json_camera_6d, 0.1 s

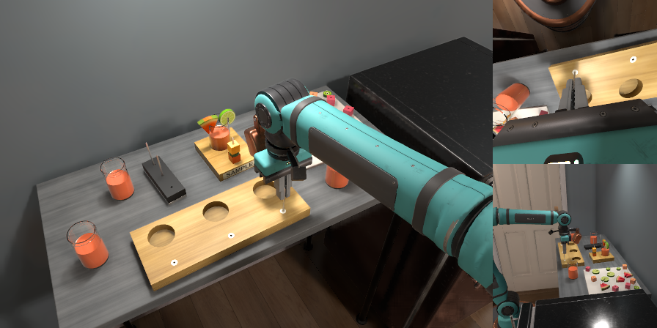R 80 62 868, 6 73 68, -88 37 -31, 3. Base. Camera 1625, -5 -71 -70
{"arm": {"position": [0.080, 0.062, 0.868], "rotation": [0.478, 0.579, -0.661, -0.877, 0.366, -0.313], "gripper": 0.003}, "base": [0.000, 0.000, 0.000]}

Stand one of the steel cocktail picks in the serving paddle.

{"arm": {"position": [0.080, 0.061, 0.868], "rotation": [0.477, 0.577, -0.663, -0.877, 0.365, -0.313], "gripper": 0.030}, "base": [0.000, 0.000, 0.000]}
